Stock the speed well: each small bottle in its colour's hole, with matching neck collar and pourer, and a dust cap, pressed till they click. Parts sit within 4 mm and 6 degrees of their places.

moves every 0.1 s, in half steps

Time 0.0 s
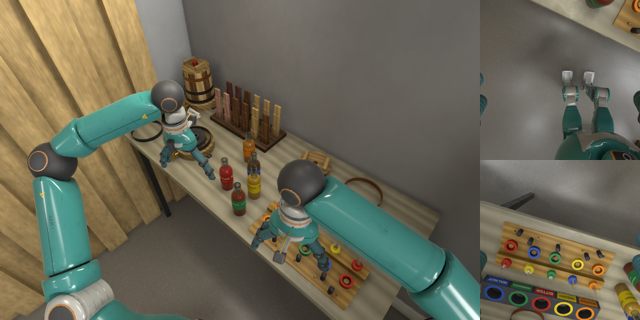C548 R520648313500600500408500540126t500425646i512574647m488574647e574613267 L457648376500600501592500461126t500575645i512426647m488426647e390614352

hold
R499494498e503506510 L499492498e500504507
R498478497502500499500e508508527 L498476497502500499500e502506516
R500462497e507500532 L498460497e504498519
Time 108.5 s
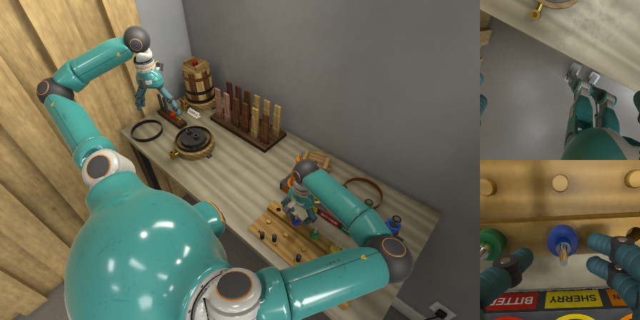C548 R540715376500600500427500569046t500468645i512531646m488531647e570648308 L424644443501600500595500469126t500575645i512426647m488426647e357615424

R502510499t500504500i500496500m500496500
R502520499t500505500i500495500m500495500
R500526500t500505500
R500524500t500505500i500495500m500495500
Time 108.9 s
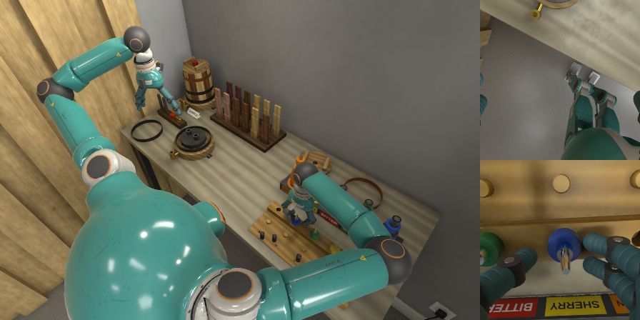C548 R540718376500600500428500569040t500471646i512528646m488528647e570650308 L424644443500600500595500469126t500575645i512426647m488426647e357615424

R500518500t500505500i500496500m500495500
R500512500t500505500i500496500m500495500
Rt500505500i500496500m500495500
Rt500505500i500496500m500495500
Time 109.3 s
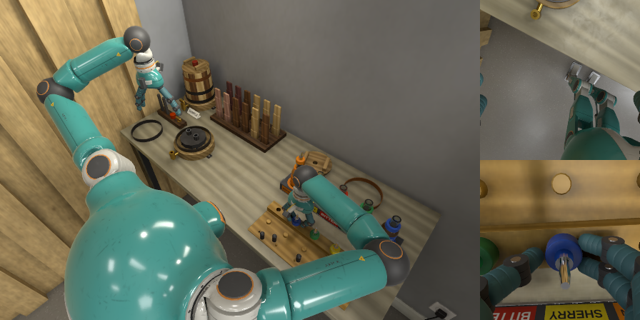C548 R540721376500600500428500569029t500477645i512524646m488523647e570652308 L424644443500600500595500469126t500575645i512426647m488426647e357615424

R500500500t500505500i500501500m500495500
Rt500502500i500501500m500501500
Rt500513495i500489497m500490497
Rt500524488i500480493m500481492
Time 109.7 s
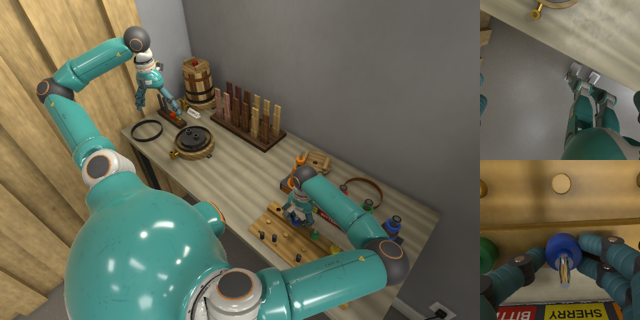C548 R540721376500600500428500569024t500481646i512523646m488521647e570652308 L424644443500600500595500469126t500575645i512426647m488426647e357615424

Rt500522490i500481494
Rt500524488i500480493m500479492
hold
hold
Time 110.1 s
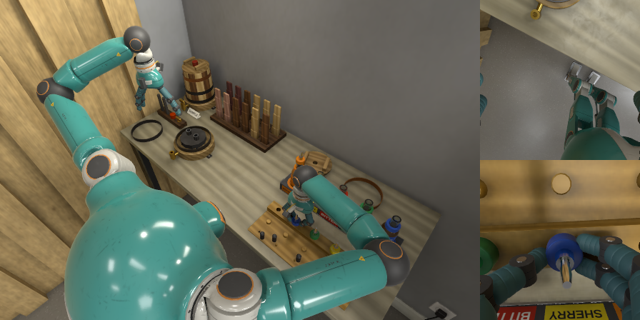C548 R540721376500600500427500569021t500482644i512522646m488520646e570652308 L424644443500600500595500469126t500575645i512426647m488426647e357615424

R500482500t500523489
R502460499
R508440497
R520430493
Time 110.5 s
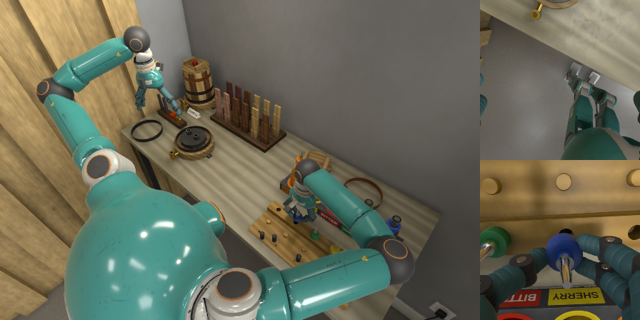C548 R541712376500600500428500569021t500482644i512522646m488520646e571648308 L424644443501600500595500469126t500575645i512426647m488426647e357615424

R537418490e508448474
R554414485501500502500
R567416482
R576424478500500503500
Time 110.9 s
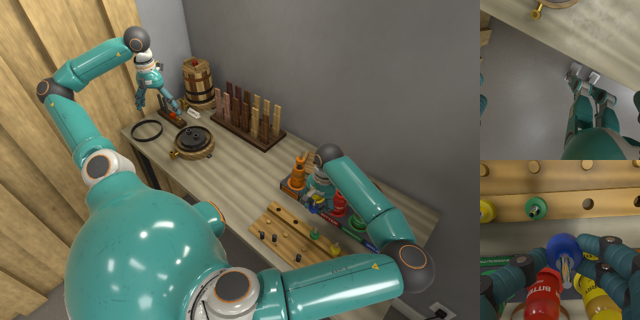C548 R553694372499600501428499569021t500482644i512522646m488520646e572638300 L424644443501600500595500469126t500575645i512426647m488426647e357614424

R582432476
R588440474501500502500
R595450474
R597456472
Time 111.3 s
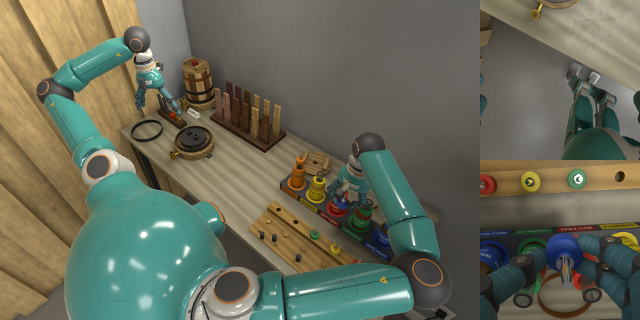C548 R573682367498600502428497569021t500482644i512522646m488520646e573632292 L424644443501600500595500469126t500575645i512426647m488426647e357614424

R600464473500500500500e498482481
R601470472503500500500e499484486
R603478470
R603486470t500524488i500478492m500479492
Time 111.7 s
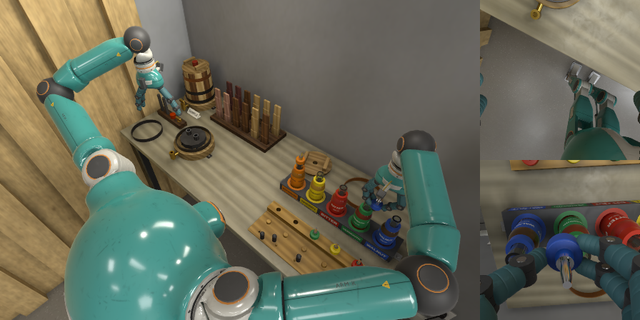C548 R595676361497600503428496569021t500482644i512522646m488520646e573630289 L424644443500600500595500469126t500575645i512426647m488426647e357615424

R592496476500500500500
R577506480t500528485i500476490m500476490
R549516486t500531482i500473488m500474488
R525520494t500532481i500472487m500472487
